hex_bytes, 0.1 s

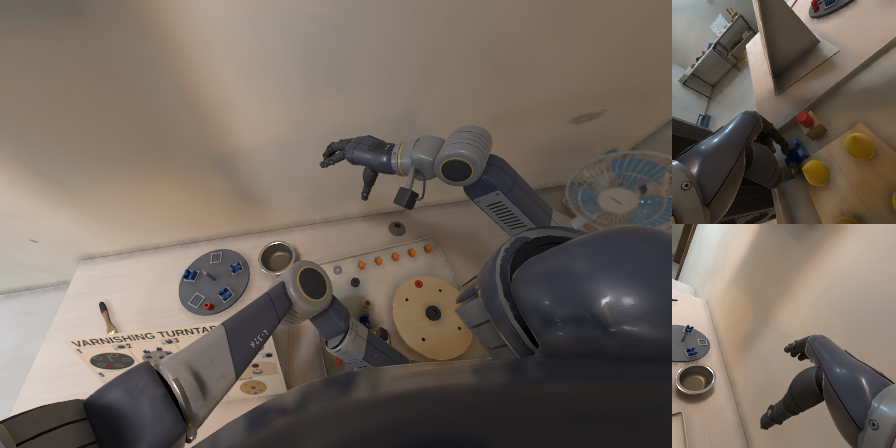R 21 366 355, -35 91 23, -76 -42 49, 96, tips 15 -12 123, 21 106 124, 4 106 125, -13 107 122, -28 104 102. L 40 755 -34, -1 100 0, 98 1 20, 15, tips 15 -24 125, 15 -64 126, 6 -43 74, -10 -40 66, -21 -40 59. Base. Head -17 57. Camera 787, 0 84 54, 100 0 0

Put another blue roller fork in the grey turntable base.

8008008008008008000008008008008008008008008008008008008008008008008008017A8800800800FFF800800800800800800800800800800800800800800800800800800800800
